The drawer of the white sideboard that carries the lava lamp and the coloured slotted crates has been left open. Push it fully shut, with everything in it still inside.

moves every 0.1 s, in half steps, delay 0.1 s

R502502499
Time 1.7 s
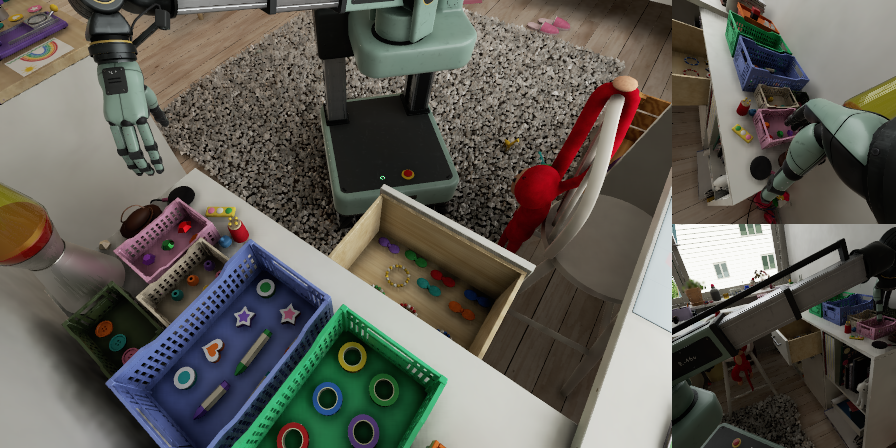C556 R418609369500600500514500401096t515488623i521606624m504606625r487607622e428567411

R507500499
R520498499498502501500
R541492500498506501500
R567486500496512501500
R592482499494516502500
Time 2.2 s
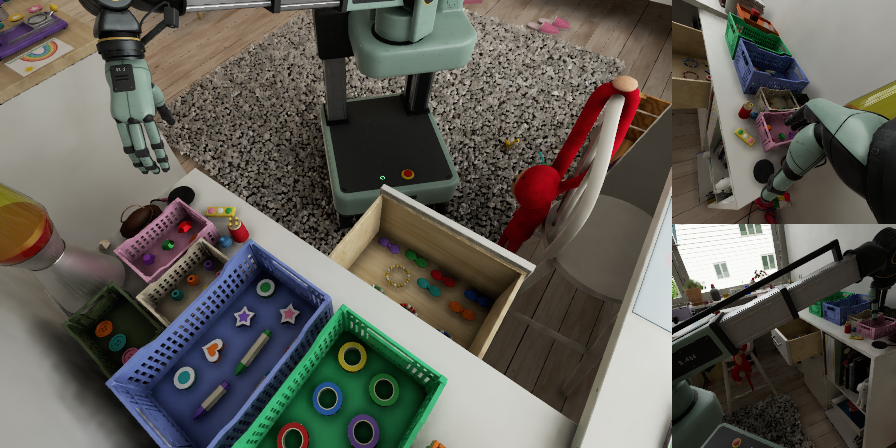C556 R425608369500600499511499401096t515488623i521606624m504606625r487607622e436566412

R611480500493518504500
R622482501491518502500
R626486503491518502500
R629490503491518502500
R629496503491518502500
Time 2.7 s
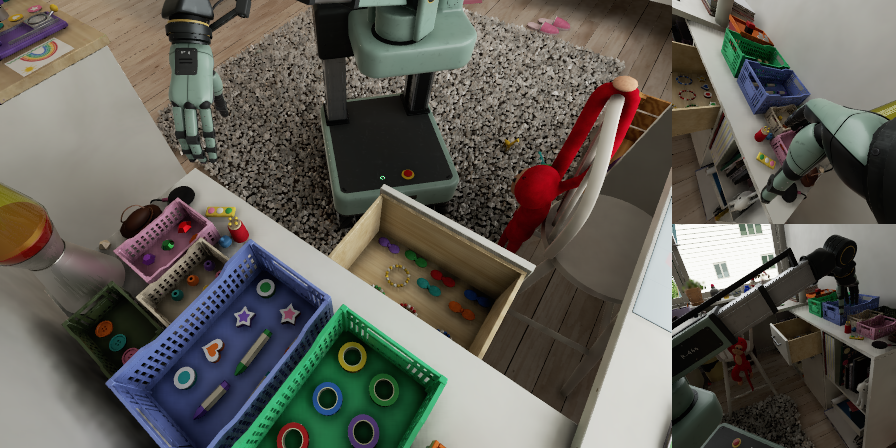C556 R452603369497600493496492400096t515488623i521606624m504606625r487607622e466565418

R627500504491518502500
R627506504491518502500
R627510504493518504500
R627514504493518504500
R626518505491518502500
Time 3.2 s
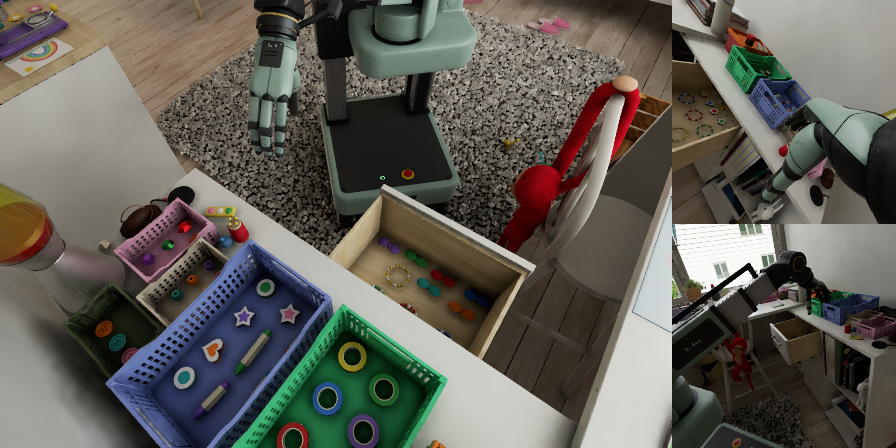C556 R479604370493599487483486402096t515488623i521606624m504606625r487607622e491568423

R627524507491518502500
R626528508491518502500
R623532508491518502500
R622538506491516502500
R620544508493516501500
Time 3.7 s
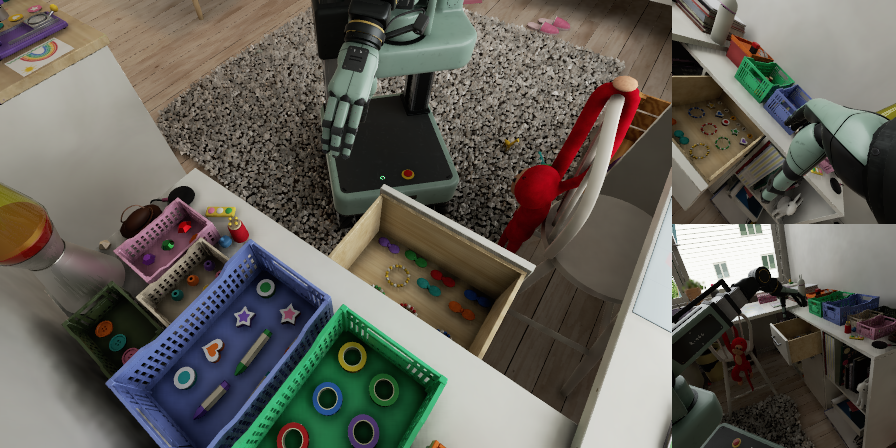C556 R508609371488598482468479407096t515488623i521606624m504606625r487607622e521575429

R620550508493516501500
R617554507493518501500
R613560506493518504500
R610566505494516502500
R605572505493516501500
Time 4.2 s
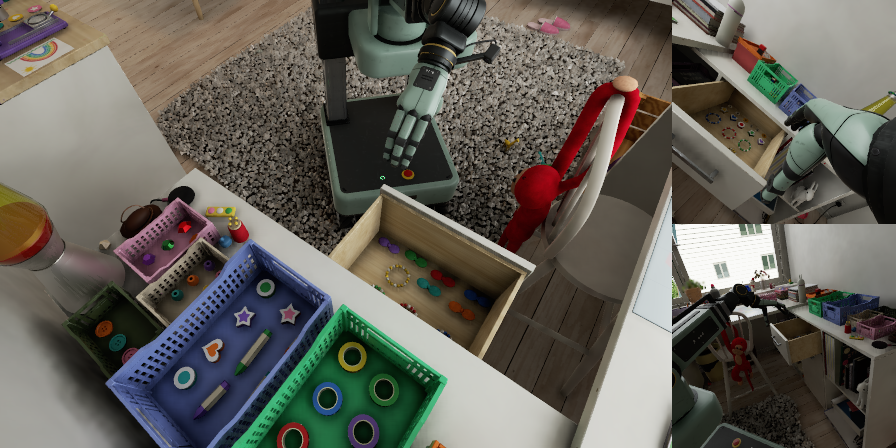C556 R538623373482596478455472415096t515488623i521606624m504606625r487607622e552589433

R601580503493516501500
R594588501493516501500
R587596496493516501500
R575600493493516501500
R562602491496514501500
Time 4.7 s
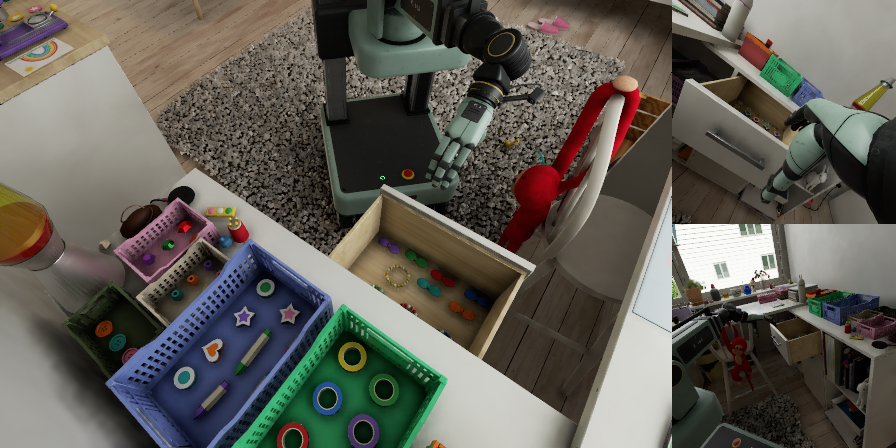C556 R558640373478594474446466423096t515488623i521606624m504606625r487607622e569603433

R548594489496512501500
R534582488497510500500
R520562489497508500500
R511542491499506498500
R505524496
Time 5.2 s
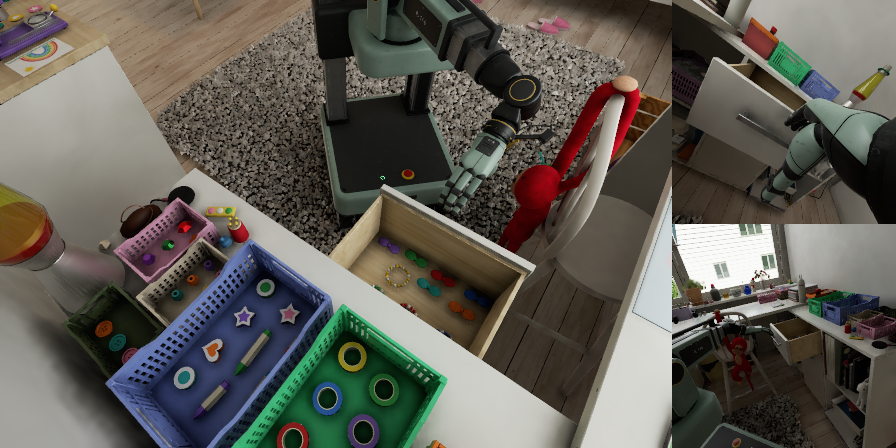C556 R567659371474593473440463430096t515488623i521606624m504606625r487607622e582620429

R502512499
R500506500500500500500
R499504498
hold
hold
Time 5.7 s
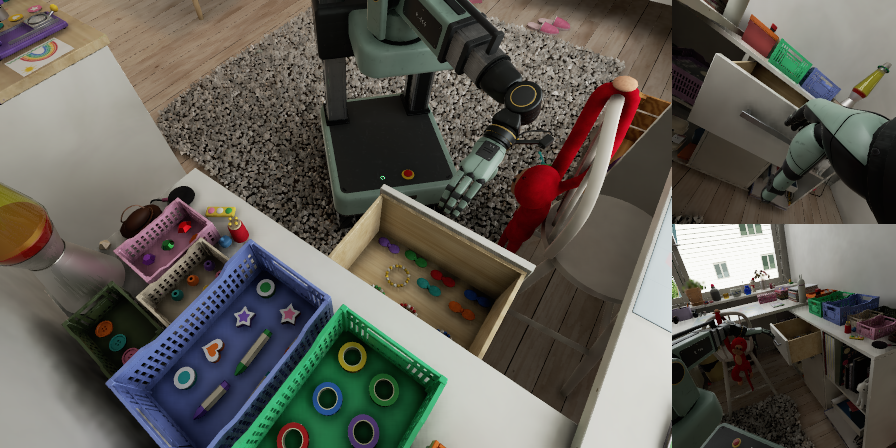C556 R567661370474593473439463430096t515488623i521606624m504606625r487607622e583622428

hold
hold
R499504498
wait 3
R494502492
R486502483
R476504468
R468504454
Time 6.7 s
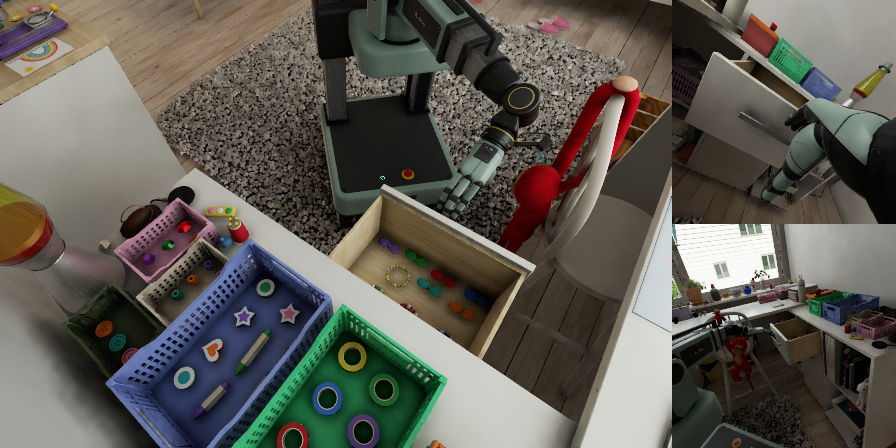C556 R565661368474593473439463430096t515488623i521606624m504606625r487607622e582622426

R455502439
R446502428
R441502422i500503499
R441504422
R441504422i500504499m500502500
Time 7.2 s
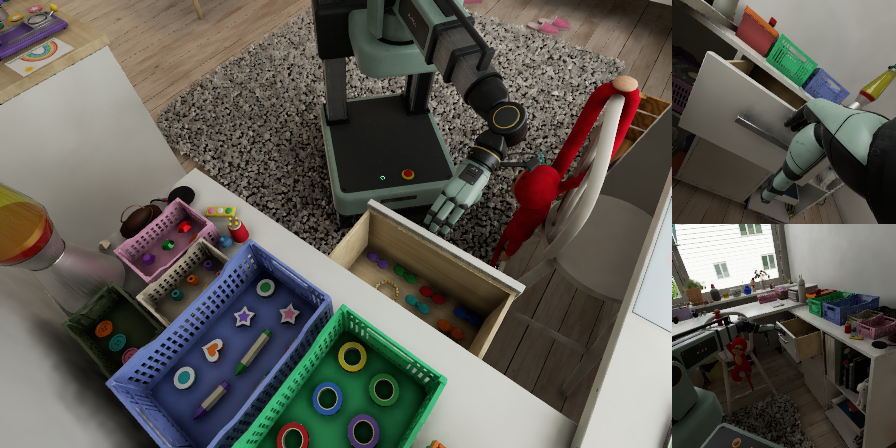C556 R554661353475593473439463430096t515488623i521603625m504605626r487607622e574622414

R440502420m500503500
R440502420i500504498m500503499
R441502422i501505498
R442502423
R445502426i501506498
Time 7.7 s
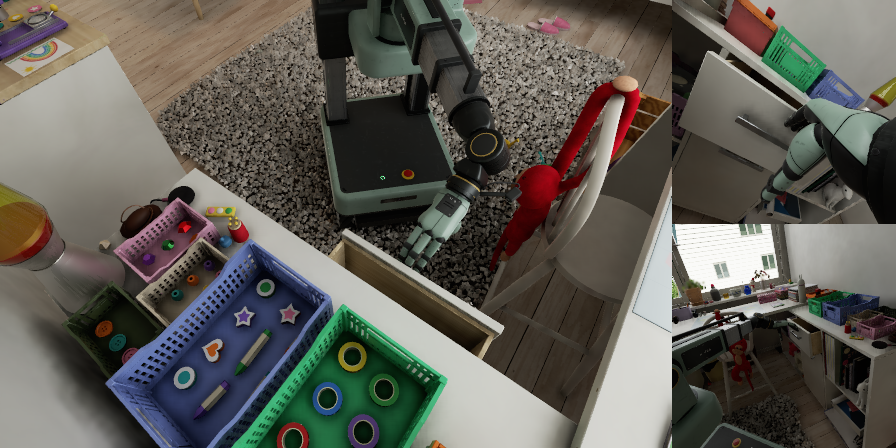C556 R541661335475593473439463430096t515488623i521604625m504605625r487607622e564623397

R452502436
R463502448i500506498
R472502463
R481502474
R486502483m500499500
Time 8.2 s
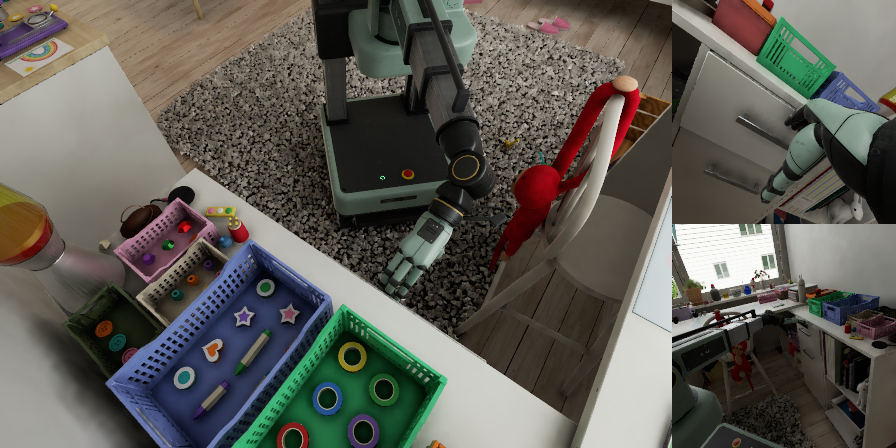C556 R532661323475593473439463430096t515488623i521606624m504608625r487607622e556623383

R491502486
Rm500499501
hold
Ri501508497m501502500
hold
Ri501509497
R499506498i501509496m501503499
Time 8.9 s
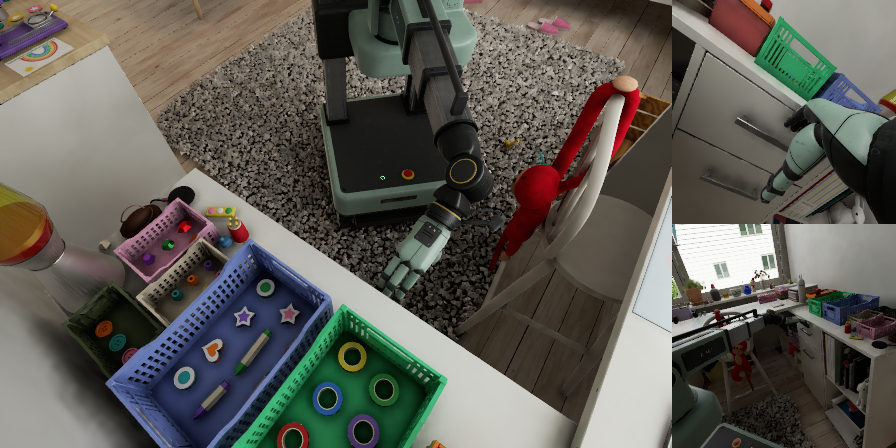C556 R530661321474593472439462430096t515488623i521603625m504605626r487607622e555623381

R506506508i501510496
R516504523i501510496m501503499
R538498549i501509496
R554492572i499500500m500499500
R565482589i499495502
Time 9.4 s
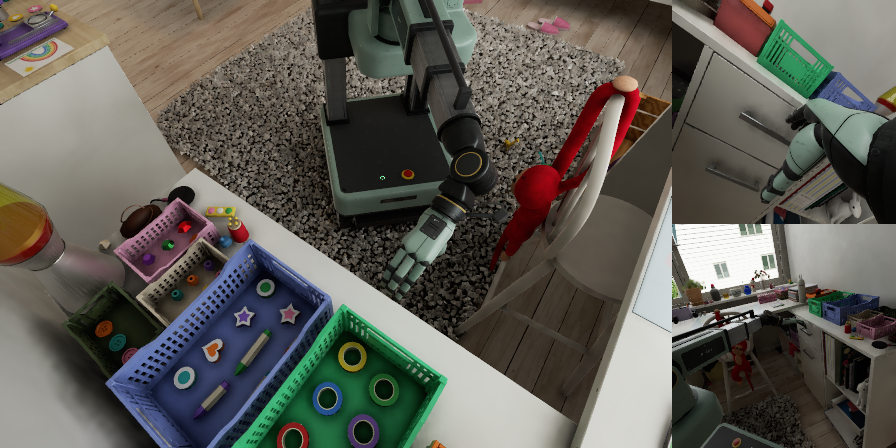C556 R535661327474593473439463430096t515488623i522611622m505608625r487607622e557623385

R568474592
R561468584i500497501
R551466569
R536472548
R523480531
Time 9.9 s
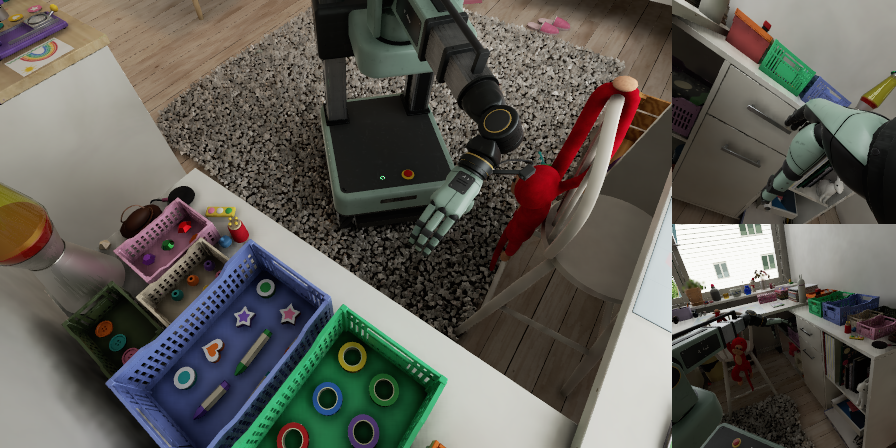C556 R549653346474593472439462430096t515488623i521606624m505607625r487607622e568617404

R511492514
R504498505
hold
R500502500
hold
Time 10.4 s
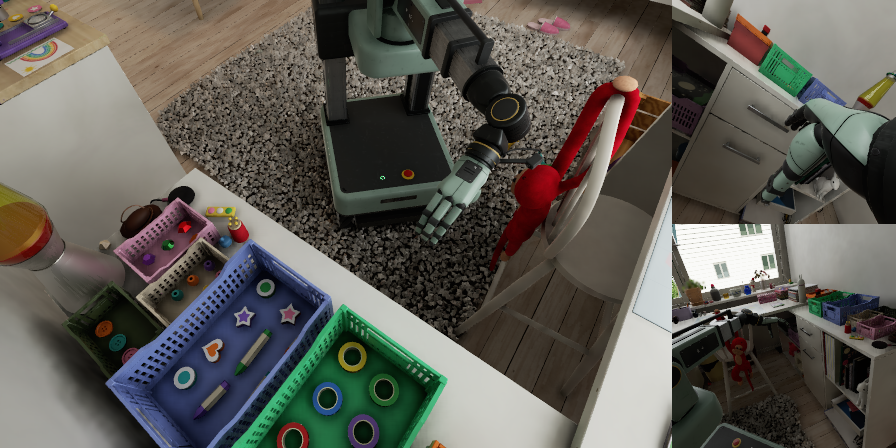C556 R551651349474593473439463430096t515488623i521606624m505607625r487607622e571615408

hold
hold
hold
hold
hold
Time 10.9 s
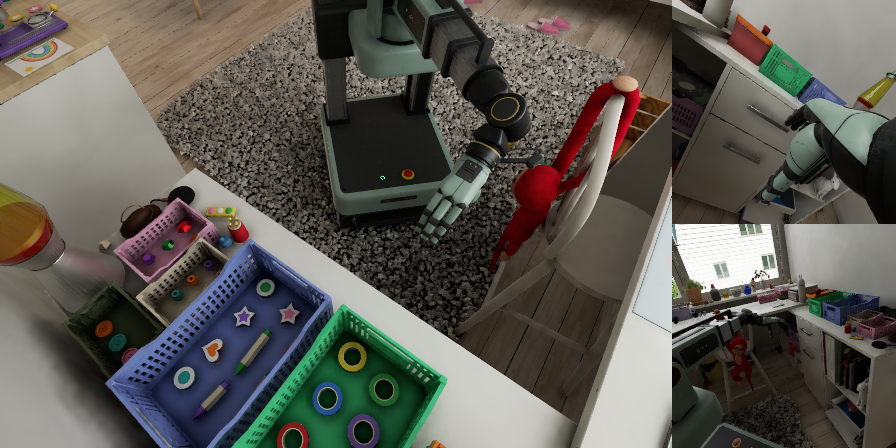C556 R551651349474593473439463430096t515488623i521606624m505607625r487607622e571615408

done
